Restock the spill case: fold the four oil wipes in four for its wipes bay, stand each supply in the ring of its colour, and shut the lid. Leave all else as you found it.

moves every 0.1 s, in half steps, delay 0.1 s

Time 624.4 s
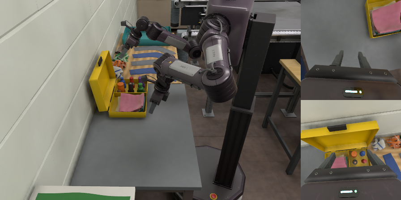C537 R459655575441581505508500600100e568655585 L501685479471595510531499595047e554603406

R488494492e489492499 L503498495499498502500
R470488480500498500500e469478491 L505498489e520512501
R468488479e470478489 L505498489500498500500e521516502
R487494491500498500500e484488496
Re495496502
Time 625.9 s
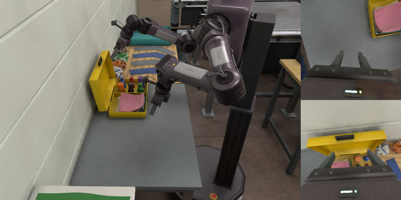C537 R447652568442581504506500600103e557646586 L502685476470595510530500595047e562607406

R455492479 L504500493
R458492481499498497500 L503500495e506504501
R471496487 L505498496e505506503
R481494493 Le502504501
R492496498500500500500
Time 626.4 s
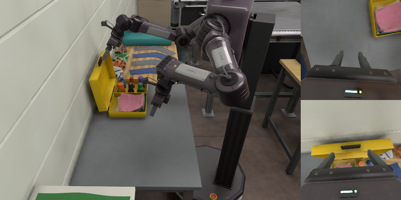C537 R435651563444583503505500600106e548635585 L502685474470595510530500595047e565608406

hold
hold
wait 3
R504498505
hold
hold
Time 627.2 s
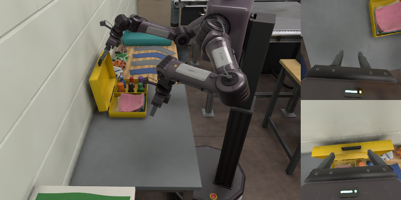C537 R435651563444583503504500600106e547634584 L503685474470595510530500595047e565608406

hold
R502504501
R497508501500500500497
R492514503
R490518502
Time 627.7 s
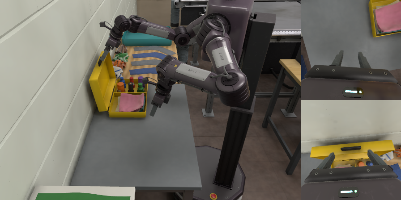C537 R434652564444583503504500600106e547634585 L503685474470595510530500595047e565608406

R490520502
R489518503499498502497
R489518503
R490518502500500500500
R493516501
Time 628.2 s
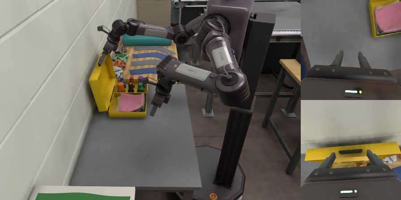C537 R430658564444583502504500600100e546632585 L503685474470595510530500595047e565608406

R495514502
R496510503
R496506503500500500497
R499502502500500500497
hold
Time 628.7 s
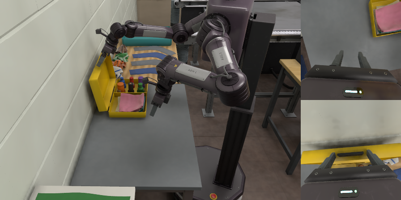C537 R427662564445583502504500600100e544630585 L503685474470595510530500595047e565608406

hold
R506498501499500502497
hold
R504498502
hold
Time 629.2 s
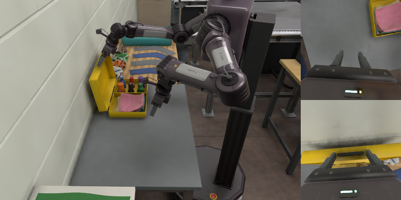C537 R427662564444583502504500600097e544630585 L503685474470595510530500595047e565608406

hold
hold
R504498500500500500495
hold
hold
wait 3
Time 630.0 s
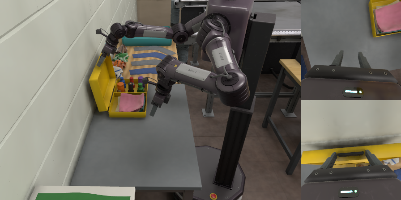C537 R427662564444583502504500600092e544630585 L503685474470595510530500595047e565608406

R504498502500500500495
hold
R504498502500500500496
hold
R504496500500500500495
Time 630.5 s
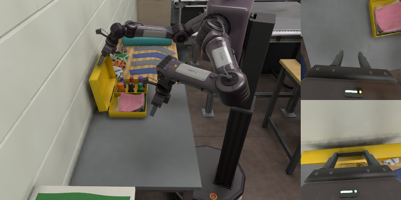C537 R427662564444583502504500600083e544630585 L503685474470595510530500595047e565608406

hold
R505496503500500500495
hold
hold
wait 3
R513496502501500503500
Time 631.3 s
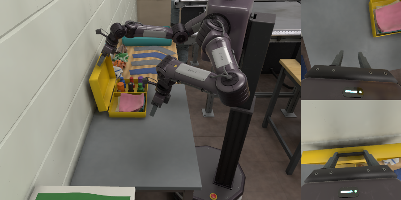C537 R427662564444583502504500600080e544630585 L503685474470595510530500595047e565608406

R521494502
R530492502500500504500
R535492502500500504500
R537492503500500504500
R537494503500502504500e520522514
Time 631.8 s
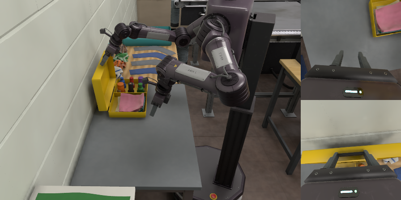C537 R432661564441581502504500600080e549637587 L503685474470595510530500595047e565608406

R538494501500502504500
R538496501500500504500
R536498500500500504500
R535498502500500504500
R536500500500500504500
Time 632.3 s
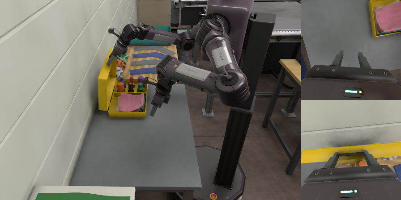C537 R442661564437578503504500600080e557645591 L503685474470595510530500595047e565608406

R538500501500500504500
R538502501500500504500
R535502502500500504500
R536504500500500504500
R535504502500500504500
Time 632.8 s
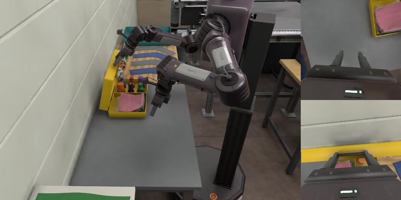C537 R451662563433574503504500600080e565651595 L503685474470595510530500595047e565608406

R536506500500500504500
R535506502500500504500
R535508502500500504500
R533508501500500504500
R535510502500500504500
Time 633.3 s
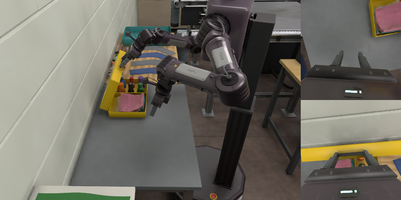C537 R459664563430571503504500600080e573655602 L503685474470595510530500595047e565608406

R533510501500500504500
R529510501501500503500
R526508502501502503500
R521508502501500503500
R515504501
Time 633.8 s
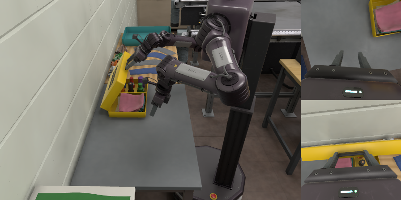C537 R467668563427568503504500600080e579655609 L503685474470595510530500595047e565608406

R510500503
hold
R504498502
hold
R505498503
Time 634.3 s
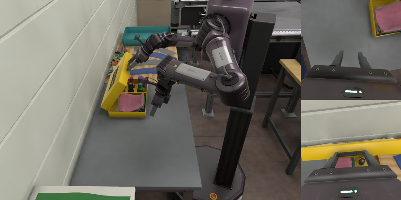C537 R469669563427568503504500600080e581655611 L503685474470595510530500595047e565608406

R510502503501502503500
R517506502
R524512501501502503500
R529516501502502505500
R529518501502500505500
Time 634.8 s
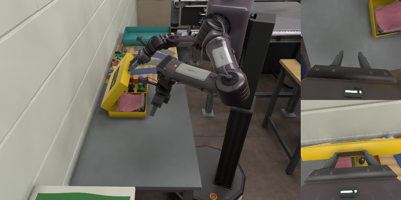C537 R471670562425567503504500600080e582654615 L503685474470595510530500595047e565608406

R527518500502500505500
R527518500
R527520500503500504500
R527520500502500505500
R527522500502500505500e493474528
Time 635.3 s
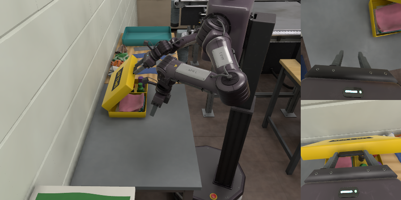C537 R478676562422562503504500600080e585648625 L503685474470595510530500595047e565608406

R524522501e491476522
R524524501501502503500e492482516
R524526501502502505500e493486510
R522524500502500505500e492490507
R520524501502500505500
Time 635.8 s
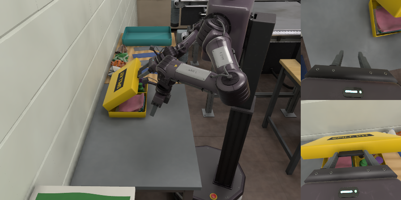C537 R485683562419558503504500600080e584642631 L503685474470595510530500595047e565608406

R521526502500500504500
R520526501500500504500
R520526501502502505500
R518528500502502505500
R518528500500502504500
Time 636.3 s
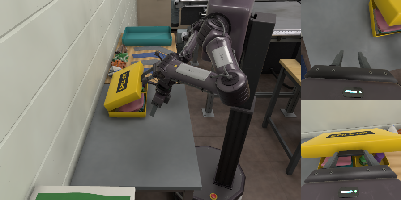C537 R490690562416554503504500600080e582641632 L503685474470595510530500595047e565608406

R515528501500500504500
R515528501502500505500
R515528501502502505500e495508488
R513528500502502505500
R511526501500502504500
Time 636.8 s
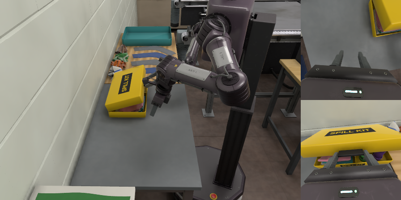C537 R494698562413550503504500600080e582644629 L503685474470595510530500595047e565608406

R511522501501500503500
R508516502501500503500
R506512501
hold
hold
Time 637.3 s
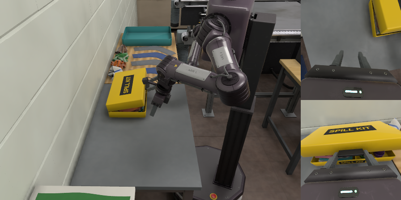C537 R495704562412547503504500600080e583646627 L503685474470595510530500595047e565608406

R502500501
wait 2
R502500501
R504502502501502503500
R504506502
R504508500
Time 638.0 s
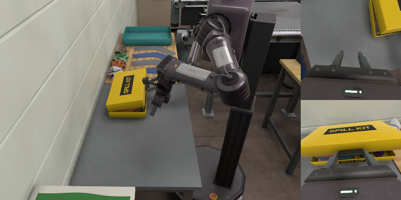C537 R496705562412547504504500600080e583646627 L503685474470595510530500595047e565608406

R504508500
R504508500
R503508499501502503500
R503508499
R503508499
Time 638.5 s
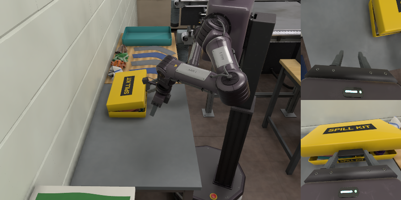C537 R496708562411546504505500600080e583648625 L503685474470595510530500595047e565608406

R503508499
R503506499501500503500
R503506499
R503508499e493500496
R503508499499500502500
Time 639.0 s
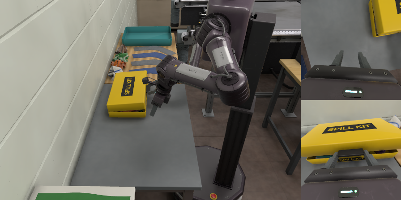C537 R497710562410544505505500600080e584649624 L503685474470595510530500595047e565608406

R503508499
R503508499
R503508499501500503500
R503508499
R503508499
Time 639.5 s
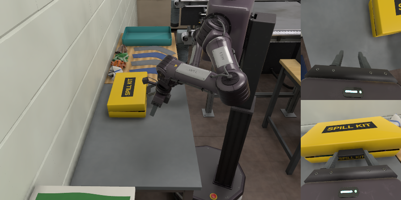C537 R497713562410543504505500600080e583650622 L503685474470595510530500595047e565608406

R503508499
R503508499502500501500
R503506499501500503500
R503504499
hold
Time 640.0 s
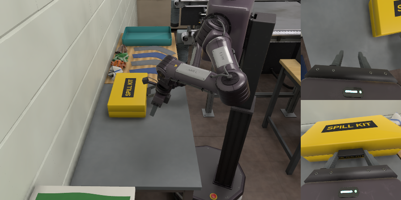C537 R497715562409541504505500600080e584651621 L503685474470595510530500595047e565608406

R503502499
hold
hold
R502498501500500500500 Le504516505
hold
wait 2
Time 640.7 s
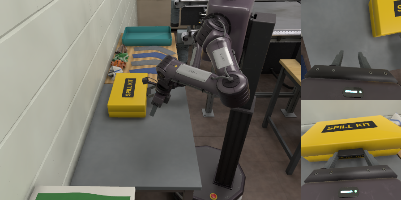C537 R497715562409541504505500600080e584651621 L503685474470595510530500595047e566610407

R502498501500500500510
R502498501500500500506
hold
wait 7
R503500499500500500516
hold
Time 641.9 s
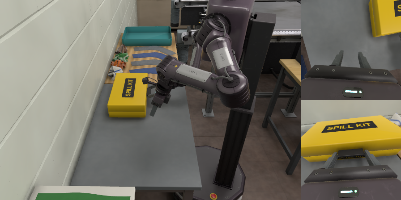C537 R497715562409541504505500600086e584651621 L503685474470595510530500595047e566610407

R504500502
hold
hold
hold
R502498501
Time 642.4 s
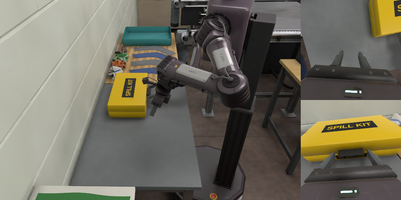C537 R497715562409541504505500600102e584651621 L503685474470595510530500595047e566610407

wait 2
R513494500
R525490499
R532482499501500498500
R534472499500500496500
R533466506500500491500
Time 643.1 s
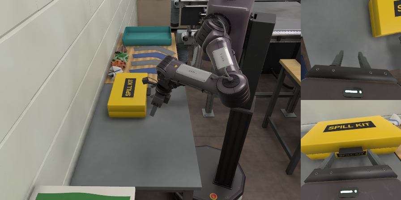C537 R501713561409542504505500600102e586651622 L503685474470595510530500595047e566610407

R529464510499500488500e505476534
R523462516500500487500
R523460521500500487500
R522458523500500487500
R519460523500500487500
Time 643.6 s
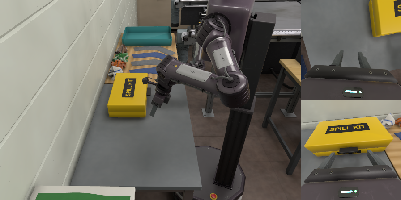C537 R509703564415552504505499600102e589644631 L503685474470595510530500595047e566610407

R517462524499502488500
R519464525498504490500
R518464527498504490500e516468531
R517464529498504490500
R515464532498504490500
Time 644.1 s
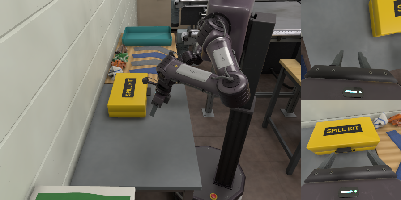C537 R513693571421561505507500600102e594636641 L503685474470595510530500595047e566610407

R514466534498504490500
R513472531500504491500
R510476528499504493500
R507480522498502495500
R508486515500500496500
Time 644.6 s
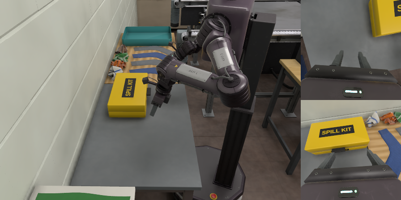C537 R516685579427568508510500599102e604628647 L503685474470595510530500595047e566610407

R505494507
R504498502
hold
hold
hold
